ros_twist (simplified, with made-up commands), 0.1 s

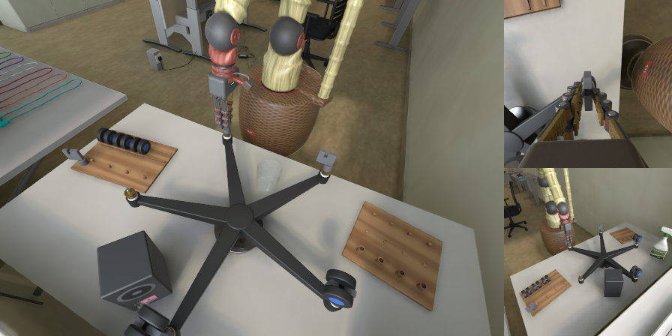R 404 73 177, 0 0 -100, -95 -32 0, 21. Base. Camera 790 539 679, -48 -41 -78, -70 71 6

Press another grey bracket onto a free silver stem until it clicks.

twist: {linear: {x: -0.002, y: -0.004, z: 0.124}, angular: {x: 0.00, y: 0.00, z: 0.00}}
gripper: {position: 0.022}
cmd_vel: {linear: {x: 0.000, y: 0.000}, angular: {z: 0.00}}
